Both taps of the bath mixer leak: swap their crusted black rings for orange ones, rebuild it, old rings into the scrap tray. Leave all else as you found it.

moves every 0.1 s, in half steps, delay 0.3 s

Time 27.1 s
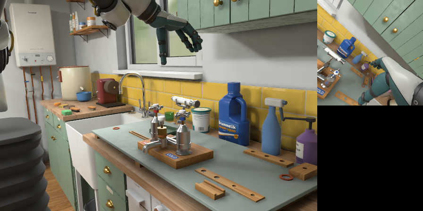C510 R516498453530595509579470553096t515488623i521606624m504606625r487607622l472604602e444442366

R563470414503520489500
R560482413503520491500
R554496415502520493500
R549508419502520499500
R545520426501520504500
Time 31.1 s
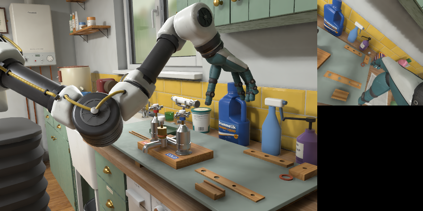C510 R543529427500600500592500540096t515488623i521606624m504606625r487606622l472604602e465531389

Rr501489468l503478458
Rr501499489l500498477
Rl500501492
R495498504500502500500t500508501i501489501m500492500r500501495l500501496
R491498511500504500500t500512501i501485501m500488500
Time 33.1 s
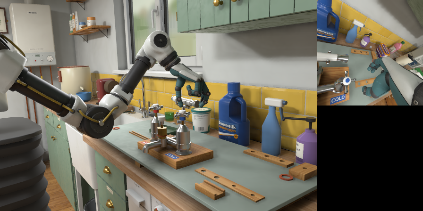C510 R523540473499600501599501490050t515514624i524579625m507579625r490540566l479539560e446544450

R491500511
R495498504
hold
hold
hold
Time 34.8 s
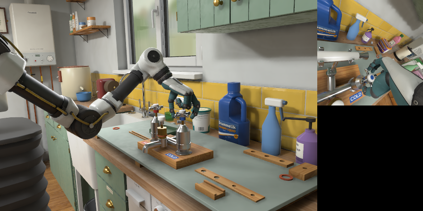C510 R519552484500600500598500478050t515514624i524579625m507579625r490540566l479539560e436547457

hold
Rt500505500i500495500m500495500
Rt500504500i500495500m500495500
Rt500504500i500495500m500495500
Rt500504500i500495500m500495500
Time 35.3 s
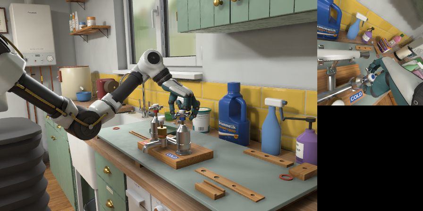C510 R519553484500600500598500478042t515518624i524575625m507575625r490540566l479539560e436548456

Rt500504500i500495500m500495500
Rt500505500i500495500m500495500
Rt500505500i500495500m500495500
Rt500505500i500494500m500495500
Rt500505500i500494500m500495500
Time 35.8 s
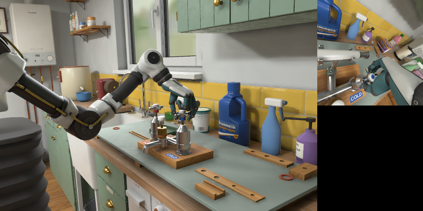C510 R519553484500600500598500478029t515524625i524568626m507567625r490540566l479539560e436548456

Rt500505500i500494500m500494500
Rt499500500i500494500m500494500
Rt500502499i500498499m500499499
Rt501512497i499496498m499497498r500500499l500500499
Rt502521494i498494497m499494497r500500497l500500497
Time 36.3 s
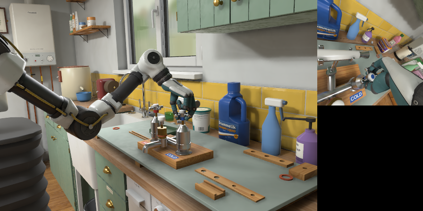C510 R519553484500600500598500478017t515528625i524561626m507560626r490540566l479539560e436548456

Rt502525492i498490497m499490496
R496486501i498489496r500500497l501500497
R498476501r500500497l501501497
R498464501
R498452501t502522492m499490495r500500497l500501498
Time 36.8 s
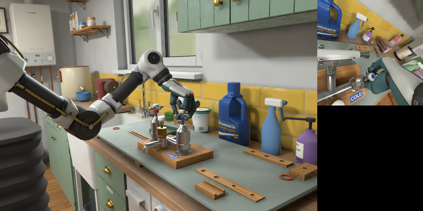C510 R519553484500600500598500478014t515530624i523559625m506559625r490540563l479539557e436548456

R496446501
R497462499498496501500r500501497l500500498
R517486488498490501500
R541512476500484500500
R562544463500476500500m500491496r500501498l500501499
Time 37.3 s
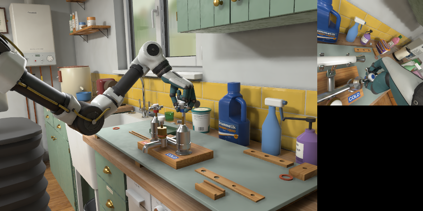C510 R519545484501600501598499478014t515530624i523559625m506559625r490540559l479540554e438545458

R572566457500472500500
R579578453500468500500
R580580455502468499500r499501499l500501499
R578578456502468499500
R576580456501470497500
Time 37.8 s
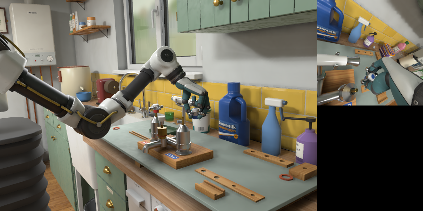C510 R531553477500600500600500495014t515530624i523559625m506559625r490541557l478541552e445546449

R574578457499470498500
R567576461499472498500
R546574472501478497500
R522574484501484497500
R505564496
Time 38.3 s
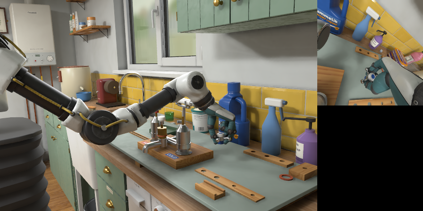C510 R550572467500600500598501520014t515530624i523559625m507559625r489542556l478542551e454546434

R498554501
R494538502
R496524499500500500500
R497510499
R498500501
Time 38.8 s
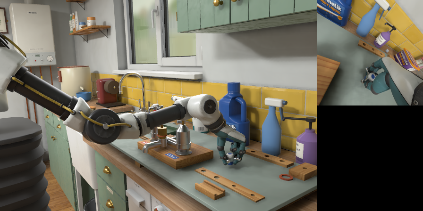C510 R555589464500600500596500529014t515530624i523559625m507559625r489542556l478542551e456545430

hold
hold
Rt501511497i499495498m500495498
Rt500501500i500500501m500499500
Rt500498500i500502500m500502500
Rt500496500i500504500m500504500
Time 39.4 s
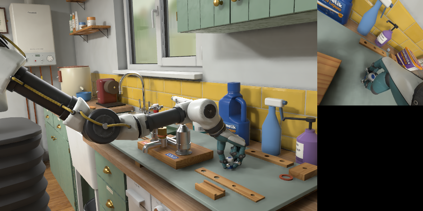C510 R555591464500600500596500529015t515530624i523559625m507559625r489542556l478542551e456545431

Rt500490500i500512500m500513500r500499502l500499501
Rt500483499i500520499m499520499r501497503l501497503
Rt500482499i500520498m499518499r500499506l500499504
Rt500486499i500516498m500508500r500499504l501499503
Rt500491500i500506500m500500501r500500503l500501504
Rt500505501i500498502m500499501r500500505l501499505
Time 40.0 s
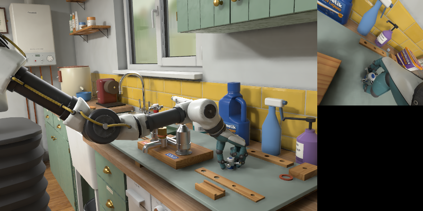C510 R555591464500600500596500529043t515517624i523575625m506576625r490540558l478540553e456545431

Rt501518500i500490501m500496500r500501502l501500502
Rt501526497i500487499m500492498r500501498l501500498
Rt501523496i500488499m500491498r500500497
R498496501t499487501i500508501m500508501r500500502l500500502
R496486499t499474502i500517501m500515501l500500502
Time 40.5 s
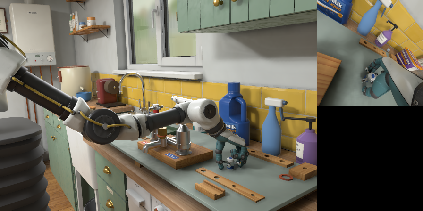C510 R555591464500600500596500529046t515517624i523578625m506578625r490540564l479540558e456545431

R496474499t499476502i500521500m500514501
R497452499t500490500i500510499r500500502l500500501
R496432499i500501500
R477422495500506500500i500496500
R456424487500514500500l500499501
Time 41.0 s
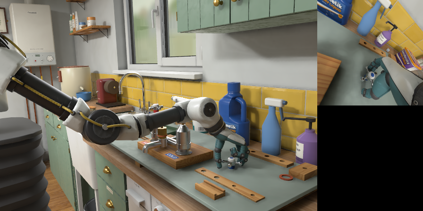C510 R555589464500600500596500529066t515507624i523590625m506587625r490540565l479540558e456545430

R428432479500522500500i500498500
R410436477500526500500
R398440485500528500500
R399438501501528502500
R407436526499528503500
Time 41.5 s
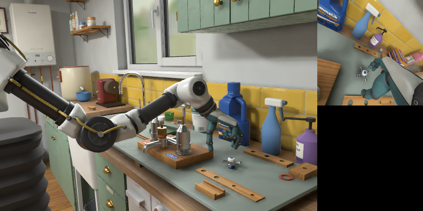C510 R546573461501600500598499520067t515506624i523587625m506587625r490540566l478539560e453549427

R419432549499528503500
R434434574498528501500
R449438588500528500500
R462448590498526501500
R473456578498522501500
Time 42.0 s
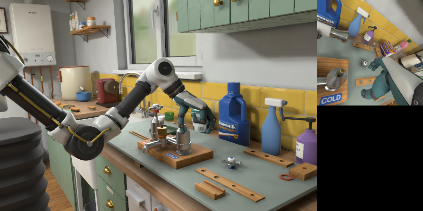C510 R525558465501600501600499497066t515506624i523587625m506587625r490540566l478539560e443556434

R483468556500514500500
R488478535500510500500
R493488517
hold
hold
